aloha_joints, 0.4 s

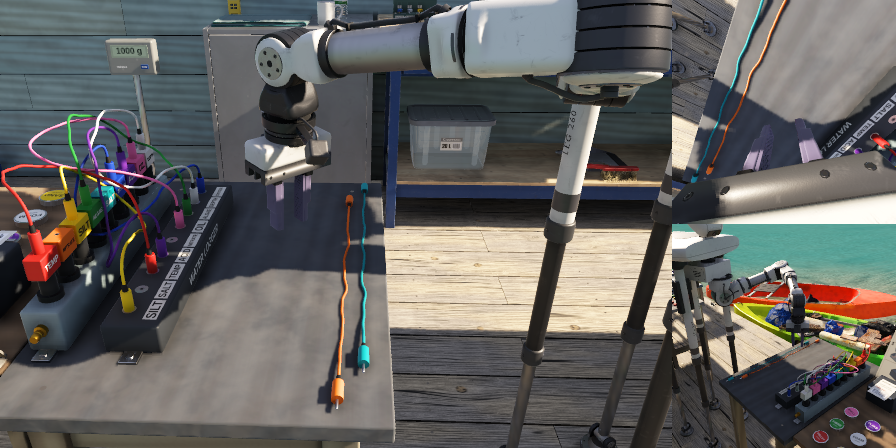R joints -55 107 95 111 -105 -75 13, 710 -19 112, 3 -7 -100, 92 40 0, 32. Torso joints 629. Base. Camera 862 699 479, -26 -85 -46, -95 30 -1
[-0.965, 1.863, 1.652, 1.940, -1.836, -1.318, 0.227, 0.29, 0.629, 0.000, 0.000, 0.000]

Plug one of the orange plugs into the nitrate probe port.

[-0.991, 1.888, 1.733, 1.894, -1.686, -1.528, 0.610, 0.29, 0.628, 0.000, 0.000, 0.000]
